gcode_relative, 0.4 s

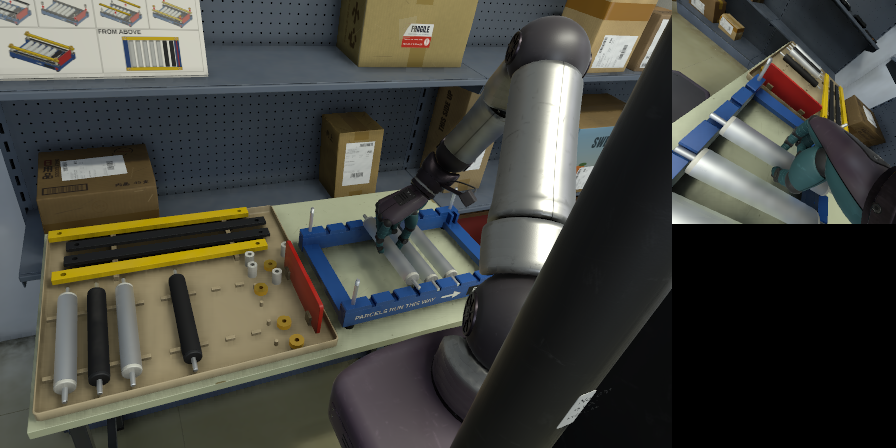R 494 -137 78, 0 0 -100, 0 100 0, 14, tips 15 28 124, 15 68 125, 7 45 62, -10 43 56, -22 42 51. Base. Camera -157 358 710, 71 -38 -59, -39 -91 13

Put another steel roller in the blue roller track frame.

G91 G1 X-0.4 Y0.2 Z-11.7 A0.0 B0.0 C0.0 S0.3
